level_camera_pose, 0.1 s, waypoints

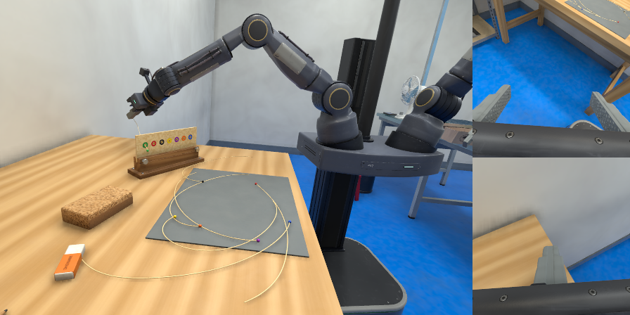R -370 182 970, -71 59 38, 48 1 88, 0. L 650 139 628, -69 60 -39, -55 -10 83, 110. Camera 1077, 2 31 95, 100 -7 0
R408546493429559538548501588000 L662535407431560461445490583110

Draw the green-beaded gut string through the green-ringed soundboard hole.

R406546496428558539548500588000 L662535407430560461445490583110
